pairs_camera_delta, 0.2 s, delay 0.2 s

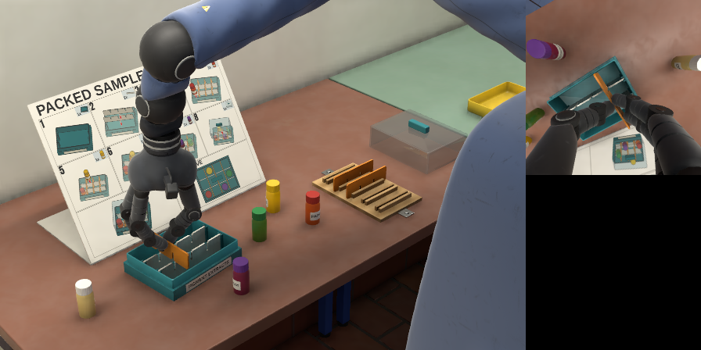R -169 103 1497, -4 83 55, -97 9 -21, 4, tips 0 -9 175, 15 6 176, -15 29 178. Camera 916, -2 -87 -50

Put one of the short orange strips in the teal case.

position x=+2 y=+11 z=+4 rotation rx=-0.2 ry=+0.1 rz=-0.2 grip=-4 thumb thumb_x=+0 thumb_y=+4 thumb_z=-2 index index_x=+0 index_y=-9 index_z=-4 middle middle_x=+0 middle_y=+0 middle_z=+0
